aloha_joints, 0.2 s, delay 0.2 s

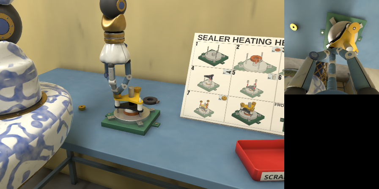R joints 19 20 -2 136 2 24 87, 353 -108 116, -1 1 -100, -34 -94 0, 0, tips 0 -5 147, 7 4 146, -4 5 147. Torso joints 585. Base. Camera -280 -458 404, 85 35 -39, 38 -92 0
[0.323, 0.354, -0.037, 2.372, 0.041, 0.424, 1.522, 0.00, 0.000, -0.005, 0.147, 0.007, 0.004, 0.146, -0.004, 0.005, 0.147, 0.585, 0.000, 0.000, 0.000]

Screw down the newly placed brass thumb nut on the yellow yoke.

[0.342, 0.339, -0.015, 2.378, 0.012, 0.423, 1.433, 0.00, 0.000, 0.005, 0.141, -0.004, -0.003, 0.139, 0.007, -0.003, 0.140, 0.584, 0.000, 0.000, 0.000]
